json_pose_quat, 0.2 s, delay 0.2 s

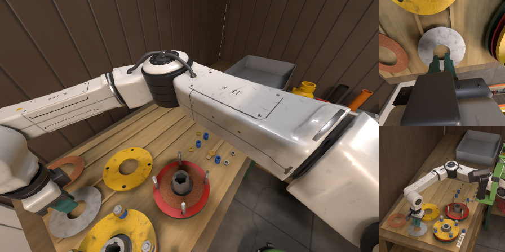R 827 233 889, -1 0 -100, -100 1 1, 14. Base. Camera 493 131 1302, 44 -56 -70, -79 -62 0
{"arm": {"position": [0.827, 0.233, 0.889], "rotation": [0.002, 0.703, -0.712, -0.003], "gripper": 0.014}, "base": [0.000, 0.000, 0.000]}

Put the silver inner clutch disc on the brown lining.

{"arm": {"position": [0.829, 0.235, 0.878], "rotation": [-0.001, 0.703, -0.711, -0.001]}}
